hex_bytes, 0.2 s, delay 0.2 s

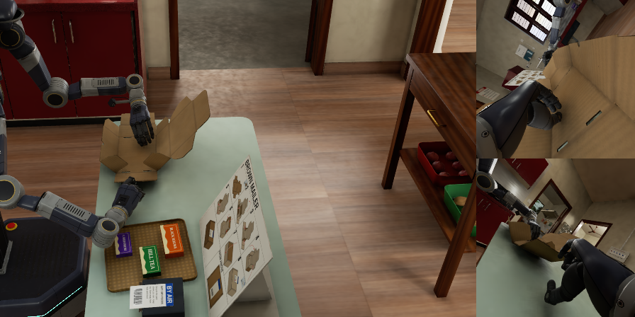R -299 1269 1446, 19 67 72, 17 -74 65, 33, tips 16 14 109, 16 80 110, 6 43 74, -10 40 66, -22 39 59. L -311 1293 1789, 31 86 -40, 2 42 91, 4, tips 13 -38 124, 21 -57 125, 4 -57 125, -12 -58 122, -27 -60 109. Base. Camera 2054, 2 60 80, 100 -4 0

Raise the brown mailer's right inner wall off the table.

8638DC8777BF8307DEA7C800800800800800800800800800800800800800800800800800800800800800BD6800800800800800800800800800800800800800800800800800800
